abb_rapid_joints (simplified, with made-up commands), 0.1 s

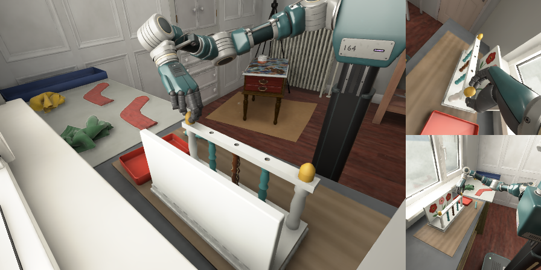R joints 62 44 -38 68 92 -93 -62, 606 -261 212, 0 0 -100, 21 98 0, 29, tips 16 25 124, 24 69 125, 7 69 125, -10 40 65, -22 39 59. Torso joints 713. Base. Camera 952 134 484, -59 -59 -55, -68 73 -5
MoveAbsJ [62.3,44.4,-37.8,68.3,92.4,-93.5,-61.6], v10, fine, tool0;
g_MoveTo 29.4;
Set_thumb [15.6,24.7,124.1];
Set_index [24.2,69.1,125.0];
Set_middle [6.6,69.1,125.1];
Set_ring [-9.6,39.8,65.4];
Set_little [-21.6,39.2,59.3];
Set_torso [712.8];
Set_base [0.0,0.0,0.0];

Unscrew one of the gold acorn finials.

MoveAbsJ [55.8,51.0,-36.5,83.6,83.8,-79.2,-30.6], v800, fine, tool0;
g_MoveTo 29.3;
Set_thumb [15.4,24.6,124.1];
Set_index [24.2,69.2,125.0];
Set_middle [6.6,69.2,125.0];
Set_ring [-9.6,40.6,65.7];
Set_little [-21.4,39.2,58.6];
Set_base [-0.1,0.0,0.0];
